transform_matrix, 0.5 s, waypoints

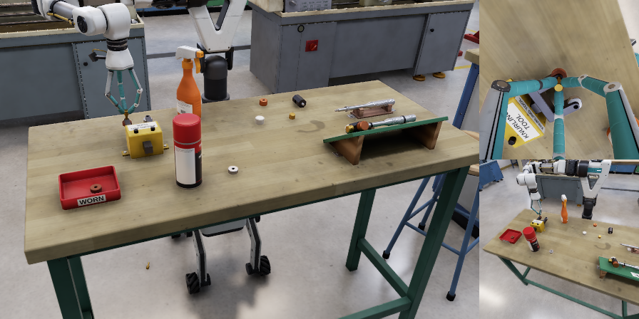R 348 -412 1078, 0 0 -100, -53 85 0, 9, tips 0 -10 199, 7 5 199, -12 7 200. Base. Camera 1678 -504 1714, -79 29 -54, 33 94 3
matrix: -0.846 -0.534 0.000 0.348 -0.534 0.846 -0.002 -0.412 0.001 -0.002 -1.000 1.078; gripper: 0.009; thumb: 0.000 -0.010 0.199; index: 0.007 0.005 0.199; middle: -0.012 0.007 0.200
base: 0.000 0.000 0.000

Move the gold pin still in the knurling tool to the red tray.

matrix: -0.846 -0.533 0.002 0.349 -0.533 0.846 -0.001 -0.412 -0.001 -0.002 -1.000 1.091; gripper: 0.000; thumb: 0.000 0.003 0.195; index: -0.009 0.002 0.193; middle: 0.006 -0.009 0.190
